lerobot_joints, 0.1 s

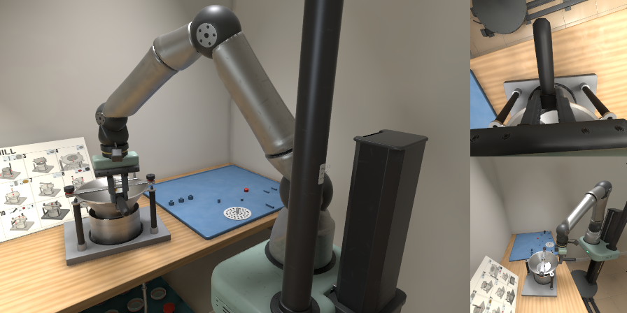R joints -49 27 -22 104 13 52 -147, 462 263 196, -1 0 -100, 21 98 0, 21. Torso joints 591. Base. Camera -352 550 567, 72 -63 -29, -65 -76 2
{"j1.pos": -49.1, "j2.pos": 26.6, "j3.pos": -21.9, "j4.pos": 104.3, "j5.pos": 12.6, "j6.pos": 51.6, "j7.pos": -146.7, "grip.pos": 19, "t1.pos": 590.9, "forward.pos": 0.0, "left.pos": 0.0, "turn_left.pos": 0.0}

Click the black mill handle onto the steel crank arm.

{"j1.pos": -48.8, "j2.pos": 27.0, "j3.pos": -21.6, "j4.pos": 104.6, "j5.pos": 12.8, "j6.pos": 51.0, "j7.pos": -146.8, "grip.pos": 0, "t1.pos": 590.9, "forward.pos": 0.0, "left.pos": 0.1, "turn_left.pos": 0.0}
